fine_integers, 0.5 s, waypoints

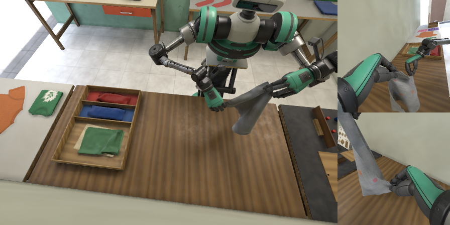R 445 -76 278, -10 55 -83, 94 32 10, 0, tips 16 43 124, 23 52 126, 6 48 126, -13 47 122, -28 49 109. L 446 58 455, -12 -48 -87, -67 69 -29, 0, tips 13 -43 125, 21 -53 126, 9 -53 128, -12 -47 122, -27 -49 110. Base. Camera 886 -318 962, -48 -5 -88, -11 99 1
44505,-7579,27795,-15237,-21867,-5769,0,1638,4301,12441,2298,5185,12599,558,4775,12580,-1283,4729,12153,-2754,4873,10919,44612,5800,45456,9653,-26195,6086,0,1302,-4345,12522,2133,-5321,12649,878,-5269,12777,-1211,-4683,12191,-2707,-4948,10964,0,0,0

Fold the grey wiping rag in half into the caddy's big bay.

44963,-9151,30165,-16592,-22908,-5385,0,1927,7499,10776,1883,3273,11703,487,3778,12024,-1283,4722,12153,-2701,4928,10913,45157,6889,45336,11207,-24428,6368,0,1907,-8021,10725,1908,-3164,11609,470,-3788,11970,-1210,-4730,12191,-2707,-4944,10965,0,-13,0
